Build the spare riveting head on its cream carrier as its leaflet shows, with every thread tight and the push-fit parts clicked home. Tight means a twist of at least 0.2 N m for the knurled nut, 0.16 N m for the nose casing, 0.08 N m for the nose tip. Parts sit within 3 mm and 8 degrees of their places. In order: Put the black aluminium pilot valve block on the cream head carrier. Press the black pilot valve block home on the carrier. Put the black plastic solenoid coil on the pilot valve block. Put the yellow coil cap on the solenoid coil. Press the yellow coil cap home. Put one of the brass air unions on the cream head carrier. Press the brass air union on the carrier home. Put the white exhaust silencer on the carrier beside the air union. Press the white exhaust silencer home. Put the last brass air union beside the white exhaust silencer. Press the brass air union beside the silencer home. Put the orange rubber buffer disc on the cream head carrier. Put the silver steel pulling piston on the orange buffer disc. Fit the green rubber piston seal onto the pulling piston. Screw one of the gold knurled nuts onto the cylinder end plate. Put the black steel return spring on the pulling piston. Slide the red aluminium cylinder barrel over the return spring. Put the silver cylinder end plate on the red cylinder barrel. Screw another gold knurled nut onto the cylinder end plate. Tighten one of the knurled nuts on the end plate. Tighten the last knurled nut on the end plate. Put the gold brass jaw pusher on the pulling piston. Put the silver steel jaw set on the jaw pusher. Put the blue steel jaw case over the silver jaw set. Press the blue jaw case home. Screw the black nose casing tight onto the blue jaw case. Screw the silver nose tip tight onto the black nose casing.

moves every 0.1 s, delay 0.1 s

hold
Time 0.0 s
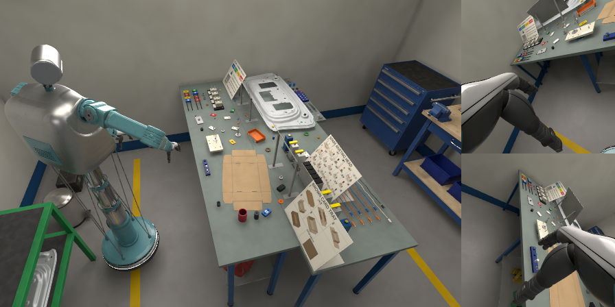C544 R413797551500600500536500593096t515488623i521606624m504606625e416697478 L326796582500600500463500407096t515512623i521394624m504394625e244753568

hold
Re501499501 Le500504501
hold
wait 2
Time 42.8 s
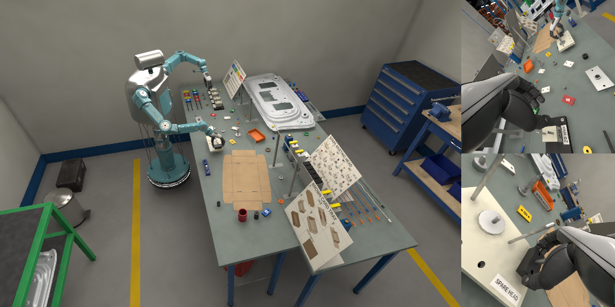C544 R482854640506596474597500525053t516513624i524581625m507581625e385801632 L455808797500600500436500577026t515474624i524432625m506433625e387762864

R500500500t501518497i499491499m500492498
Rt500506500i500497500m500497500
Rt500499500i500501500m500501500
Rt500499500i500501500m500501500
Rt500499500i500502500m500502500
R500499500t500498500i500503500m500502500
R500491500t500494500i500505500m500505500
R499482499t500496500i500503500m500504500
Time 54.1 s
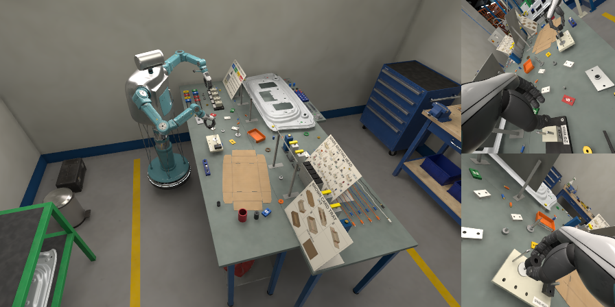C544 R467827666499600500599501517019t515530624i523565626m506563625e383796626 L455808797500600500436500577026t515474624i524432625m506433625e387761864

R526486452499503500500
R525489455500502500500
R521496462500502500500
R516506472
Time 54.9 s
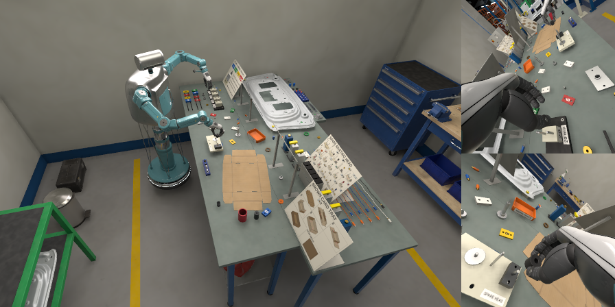C544 R482830640499600499599501512019t515530624i523565626m506563625e387792627 L455808797500600500436500577026t515474624i524432625m506433625e387762864

R500523500t499508498i500494498m500497499
R500516501
R500509500
R500504500
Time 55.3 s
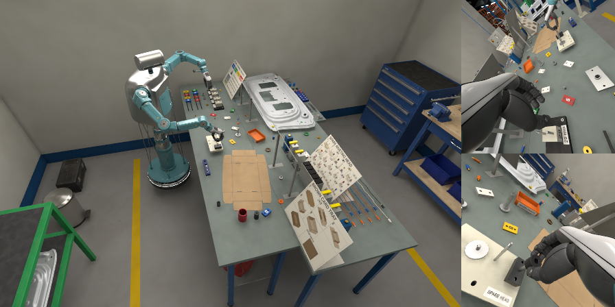C544 R482838640500600499599500512019t514530624i524564625m506563625e387795628 L455808797500600500436500577026t515474624i524432625m506433625e387762864

hold
hold
hold
R499502499501500501500t502509498
R499504499502500501500
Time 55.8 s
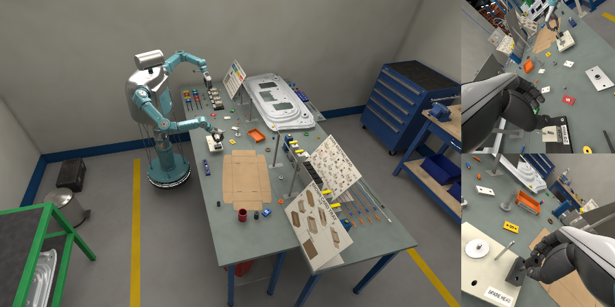C544 R482839640500600499599501512019t514530624i524564625m506563625e387795628 L455808797500600500436500577026t515474624i524432625m506433625e387762864

R500507499
R500510499
R500512500
R500512500
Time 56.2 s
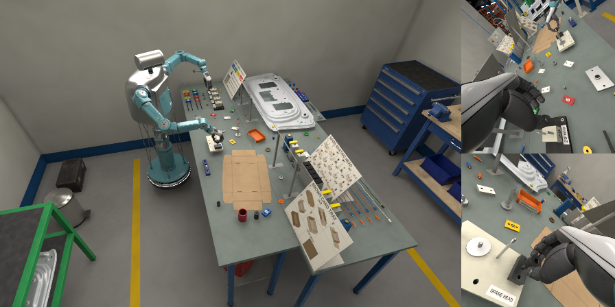C544 R481843639499600501599501512019t515530624i524564625m506563625e387796629 L455808797500600500436500577026t515474624i524432625m506433625e387762864

R499513500
R500513500
R500511500
R500508500
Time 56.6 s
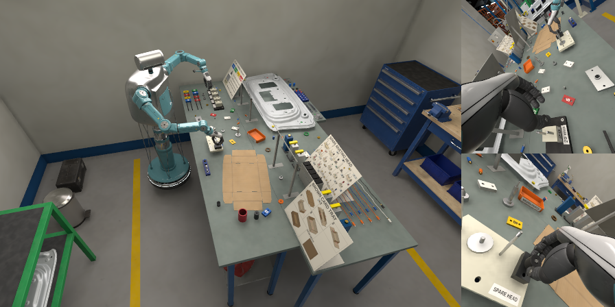C544 R481848639499600501599501512019t515530624i524564625m506563625e386798631 L455808797500600500436500577026t515474624i524432625m506433625e387762864

hold
hold
hold
Rt501504499i499497499m500499500 L501502505500497500500
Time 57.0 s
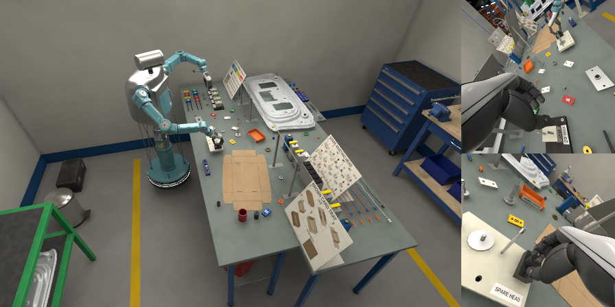C544 R481849639499600501599501512019t515530624i524564625m506563625e386798631 L455808797500600500436500577026t515474624i524432625m506433625e387762864

Rt499500500i500499500m500499500 L503504512500494500500
Rt500499500i500501500m500501500 L506507523500489500500
Rt500499500i500502500m500502500 L509509532500485500500
R500496500t500498500i500502500m500503500 L511512541500481500500
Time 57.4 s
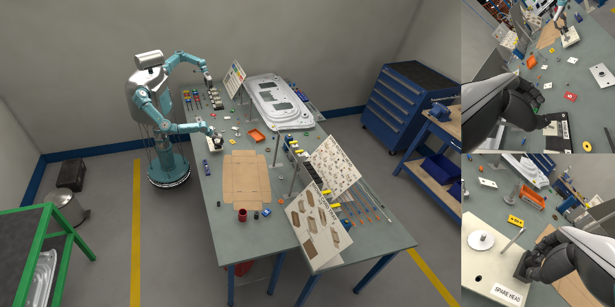C544 R481849639499600501599501512022t515528625i524565625m506564625e386798631 L457810804500600500427500569026t515474624i524432625m506433625e382762865

R499490500t500497500i500503500m500503500 L512514548500477500500
R496481500t500495500i500504500m500505500 L513515551500475500500
R492474500500498500500t500498500i500501500m500502500 L513515551500475500500
R483470498501496500500t500494500i500505500m500506500 L513515551501475500500
